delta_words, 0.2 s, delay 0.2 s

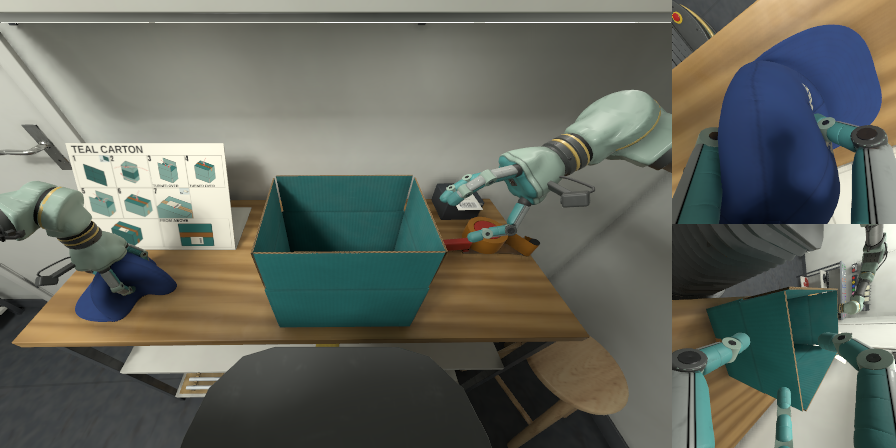R 217 282 317, -81 57 -13, -51 -59 62, 86, tips 0 -51 146, 44 25 146, -44 25 146. L -513 521 329, 0 100 0, -100 0 0, 50, tips 0 40 146, 25 -15 146, -26 -15 146. Base. Head 0 45. Camera 1367, 0 71 71, 100 0 0

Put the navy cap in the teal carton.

R right 25 down 38 away 21 tipnear 14 cw 16 tipleft 11 open 3t500499500i501500500m499500500 L right 0 tipaway 0 close 1t500499500i500500500m500501500 B500500500 E499500
